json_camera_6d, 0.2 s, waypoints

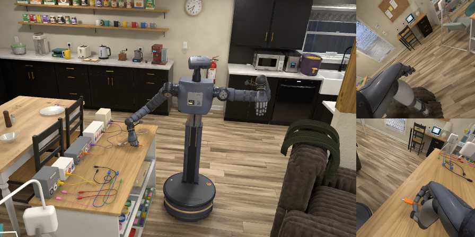R -334 234 2287, 32 85 41, 3 43 -90, 0, tips 18 36 106, 19 54 107, 7 44 68, -10 41 60, -22 40 54. L 552 -55 1910, -4 91 42, 12 -41 90, 96, tips 15 12 123, 21 -106 124, 4 -106 125, -13 -107 122, -28 -104 102. Base. Camera 1198, 4 -91 -42
{"right": {"position": [-0.334, 0.234, 2.287], "rotation": [0.945, -0.306, -0.112, 0.031, 0.427, -0.904], "gripper": 0.000, "thumb": [0.018, 0.036, 0.106], "index": [0.019, 0.054, 0.107], "middle": [0.007, 0.044, 0.068], "ring": [-0.010, 0.041, 0.060], "little": [-0.022, 0.040, 0.054]}, "left": {"position": [0.552, -0.055, 1.910], "rotation": [-0.992, -0.084, 0.096, 0.122, -0.410, 0.904], "gripper": 0.096, "thumb": [0.015, 0.012, 0.123], "index": [0.021, -0.106, 0.124], "middle": [0.004, -0.106, 0.125], "ring": [-0.013, -0.107, 0.122], "little": [-0.028, -0.104, 0.102]}, "base": [0.000, 0.000, 0.000]}

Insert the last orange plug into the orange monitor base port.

{"right": {"position": [-0.333, 0.224, 2.283], "rotation": [0.945, -0.307, -0.111, 0.032, 0.427, -0.904], "gripper": 0.000, "thumb": [0.018, 0.038, 0.104], "index": [0.019, 0.051, 0.106], "middle": [0.007, 0.044, 0.067], "ring": [-0.010, 0.041, 0.059], "little": [-0.021, 0.040, 0.055]}, "left": {"position": [0.552, -0.055, 1.910], "rotation": [-0.992, -0.084, 0.096, 0.122, -0.409, 0.904], "gripper": 0.096, "thumb": [0.015, 0.012, 0.123], "index": [0.021, -0.106, 0.124], "middle": [0.004, -0.106, 0.125], "ring": [-0.013, -0.107, 0.122], "little": [-0.028, -0.104, 0.102]}, "base": [0.000, 0.000, 0.000]}
